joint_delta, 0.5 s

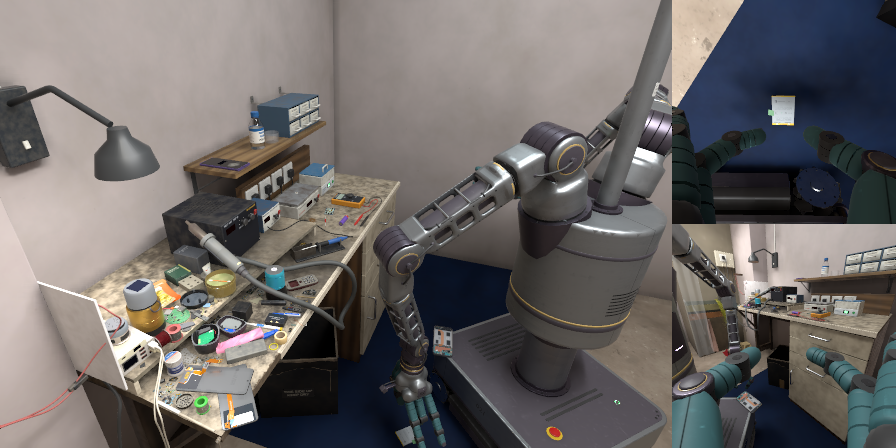R joints 53 65 17 100 35 73 -67, 500 -145 812, 0 100 1, 100 0 0, 74, tips 0 -53 232, 37 161 210, 0 50 235, -37 164 207. L joints 84 95 7 86 22 -22 74, 140 481 157, 0 -1 -100, 100 1 0, 57, tips 0 46 221, 37 -157 213, 0 -40 217, -37 -164 207. Torso joints 22. Camera -701 1115 1503, 81 -34 -47, -39 -92 -1

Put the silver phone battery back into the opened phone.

R500500500500500500500499t500500500i500504496m500501500r500500499 L497528496457503514497496t500499498i500493493m500500500r500500500
